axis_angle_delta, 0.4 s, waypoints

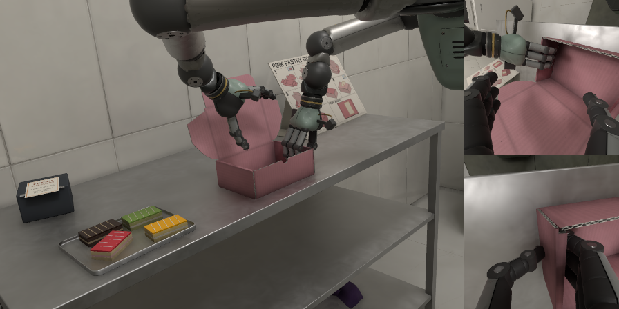R 548 -27 833, 11 24 -96, 3 97 24, 2, tips 0 -3 140, 23 17 146, 0 17 147, -23 18 147. L 565 116 976, 8 -76 -65, -7 64 -76, 125, tips 0 72 145, 23 -70 147, 0 -71 147, -23 -71 147. Base. Camera -222 851 1214, 74 -61 -29, -66 -75 -10

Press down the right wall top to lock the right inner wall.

right position: -0.2 -0.1 0.0; rotation: 0.97 -0.07 -0.22 0.1; gripper: 0.0; thumb: 0.0 1.6 -1.0; index: 0.0 -1.4 -0.5; middle: 0.0 -1.5 -0.6; ring: 0.0 -1.7 -0.6
left position: 0.0 -0.1 0.0; gripper: 12.5; thumb: 0.0 0.0 0.0; index: 0.0 0.0 0.0; middle: 0.0 0.0 0.0; ring: 0.0 0.0 0.0
base: 0.0 0.0 0.0
